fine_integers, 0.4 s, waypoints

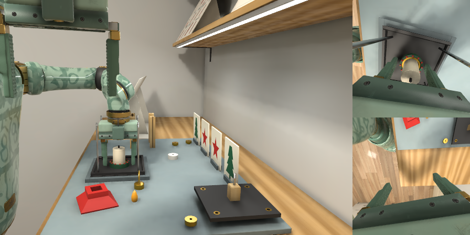R 362 -301 293, -1 1 -100, 98 18 -1, 110. L 411 129 40, 0 0 -100, 100 -1 0, 71. Base. Camera 447 -678 322, 16 97 -18, 99 -16 2
36191,-30074,29253,-20082,-24021,-32,11000,41110,12857,4032,-22269,-22087,20,7071,0,0,0

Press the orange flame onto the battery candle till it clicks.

36204,-30085,29239,-20080,-24020,-30,11000,43442,11024,17005,-22268,-22085,20,3771,1,-17,0
